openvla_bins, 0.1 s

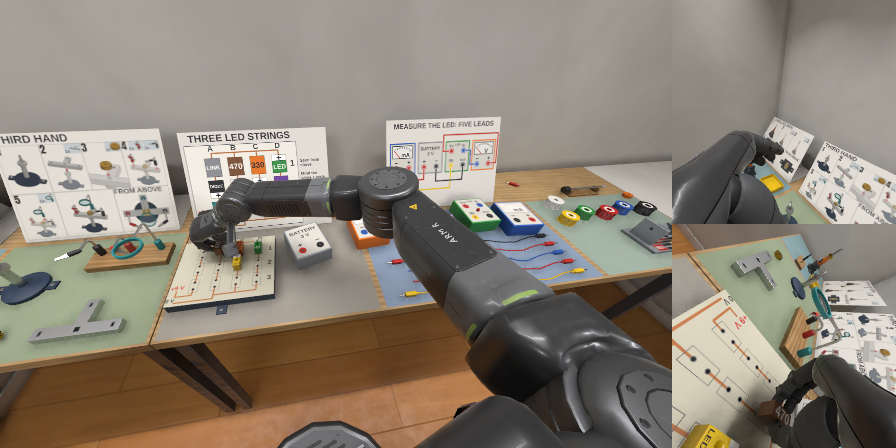R -320 57 658, -10 46 88, -99 5 -14, 13, tips 14 32 124, 24 59 125, 6 60 124, -10 43 56, -22 42 51. L -512 -12 167, -14 -11 98, 92 35 17, 96, tips 15 12 123, 21 -106 124, 4 -106 125, -13 -107 122, -28 -104 102. Base. Head -25 40. Camera 560, 3 -73 -69

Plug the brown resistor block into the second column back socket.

128 130 129 128 128 128 1 130 139 120 127 122 124 128 123 124 128 128 128 128 128 128 128 128 128 128 128 128 255 128 128 128 128 128 128 128 128 128 128 128 128 128 128 128 128 128 128 128 128
